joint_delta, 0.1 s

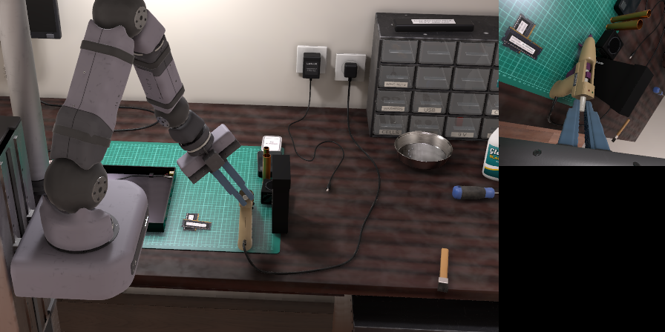R joints -67 28 129 95 -27 31, 331 324 123, 54 11 -84, 75 39 53, 9. Torso joints 804. Camera 418 -1163 1175, -4 84 -55, 100 6 1

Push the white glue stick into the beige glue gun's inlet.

R501502498497504501491
